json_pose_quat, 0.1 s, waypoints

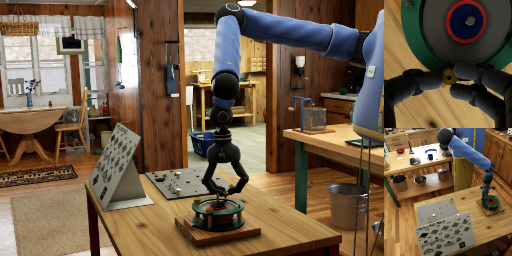R 719 46 939, -4 2 -100, 94 -33 -5, 10, tips 0 -18 159, 15 16 160, -15 13 160. Base. Camera 1013 1394 1396, -13 -98 -17, -99 14 -3
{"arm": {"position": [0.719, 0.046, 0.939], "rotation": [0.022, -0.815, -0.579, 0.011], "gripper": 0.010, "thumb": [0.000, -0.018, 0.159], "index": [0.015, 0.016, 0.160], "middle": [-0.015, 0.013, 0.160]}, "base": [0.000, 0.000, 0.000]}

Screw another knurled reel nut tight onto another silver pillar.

{"arm": {"position": [0.719, 0.046, 0.936], "rotation": [0.024, -0.842, -0.540, 0.010], "gripper": 0.000, "thumb": [0.000, -0.015, 0.158], "index": [0.015, 0.012, 0.158], "middle": [-0.015, 0.013, 0.159]}}
